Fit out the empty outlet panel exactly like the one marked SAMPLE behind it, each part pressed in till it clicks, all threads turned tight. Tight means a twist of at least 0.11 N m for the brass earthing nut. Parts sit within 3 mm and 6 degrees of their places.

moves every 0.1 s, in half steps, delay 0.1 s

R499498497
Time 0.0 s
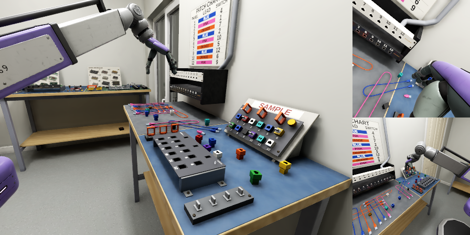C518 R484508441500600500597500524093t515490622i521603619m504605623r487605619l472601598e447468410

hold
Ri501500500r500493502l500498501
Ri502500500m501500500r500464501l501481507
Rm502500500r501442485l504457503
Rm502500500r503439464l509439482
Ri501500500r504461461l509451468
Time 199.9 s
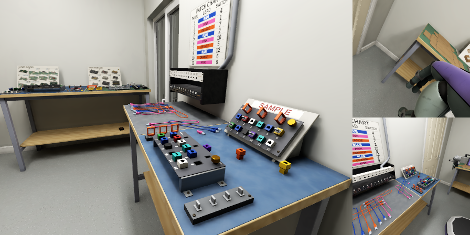C518 R533550208500600500536500407038t515521622i524574623m506574623r491532578l481533570e495499236

hold
hold
R506500524500494500500t500501500i500499500m500499500
R513500554500486500500
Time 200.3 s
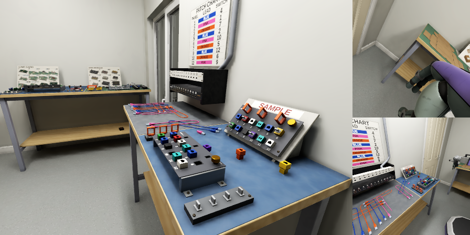C518 R533550208500600500537500407038t515521622i524574623m506574623r491532578l481533570e495499237

R523502595500476500500
R530502621500468500500
R535504636500460500500
R534504638503456499500
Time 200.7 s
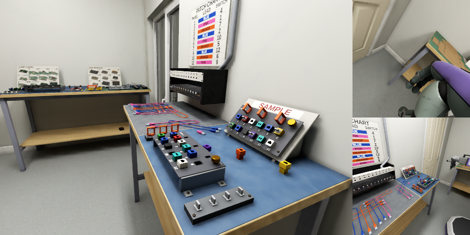C518 R538551227500600499552500414036t515522622i524573623m506574623r491532578l481533570e496500252

R534504638503454499500
R534502638503454499500
R535502636502452501500
R534502638503450499500
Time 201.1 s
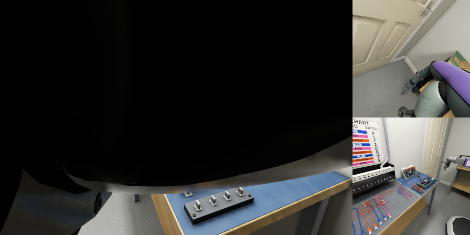C518 R545552254500600499575500434036t515522622i524573623m506574623r491532578l481533570e497500269

R533502635503450499500
R533502635503448499500
R534502633503448499500
R535502636503448499500
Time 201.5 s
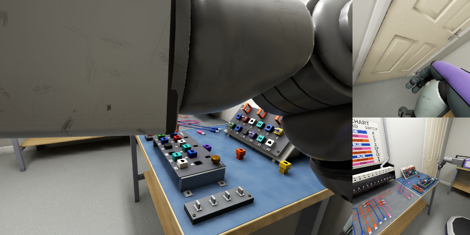C518 R552552280500600499593500463036t515522622i524573623m506574623r491532578l481533570e501501284

R535502636503450499500
R535502636503450499500
R536502634503452499500
R535502636503452499500
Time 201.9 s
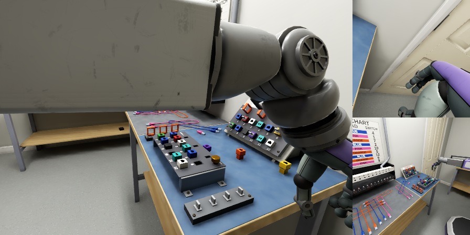C518 R558553307500600499600500495036t515522622i524573623m506574623r491532578l481533570e508502299

R535502636503454499500
R535502636503456499500
R535500630502460501500
R531500619502466501500
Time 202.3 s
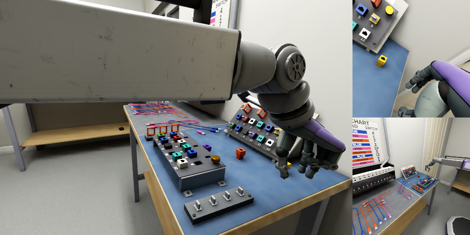C518 R565554334500600499597500525036t515522622i524573623m506574623r491532578l481533570e518503315

R524498593503474499500
R517498562503484499500
R507498531503492499500
R503496510
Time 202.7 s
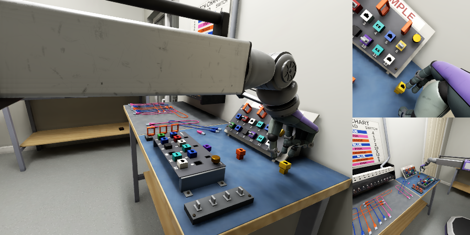C518 R570555351500600499592501540036t515522622i524573623m506574623r491532578l481533570e523503325

hold
hold
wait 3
R498496495
hold
